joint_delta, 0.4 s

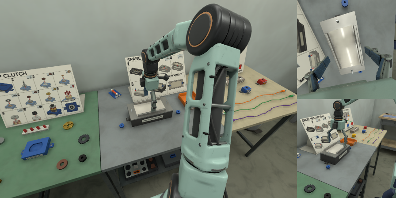R joints 32 35 33 96 -21 56 -81, 540 -66 111, 0 2 -100, -100 0 0, 128. Torso joints 357. Base. Camera 0 110 649, 71 -22 -67, -30 -95 0

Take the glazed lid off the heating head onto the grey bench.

R497512493505493483503500 B500500500
